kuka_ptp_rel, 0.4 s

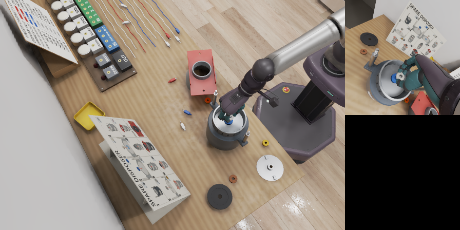R joints -3 24 -11 89 15 32 -16, 637 -26 189, 0 0 -100, 100 0 0, 19, tips 17 27 124, 24 60 126, 6 62 125, -10 43 56, -22 42 51. Torso joints 595. Base. Camera 1023 260 1207, -18 -37 -91, -85 53 -5

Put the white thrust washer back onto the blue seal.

PTP_REL {A1 0.19, A2 0.39, A3 0.20, A4 0.22, A5 0.22, A6 -0.60, A7 -0.27}
GRIP(4.1)
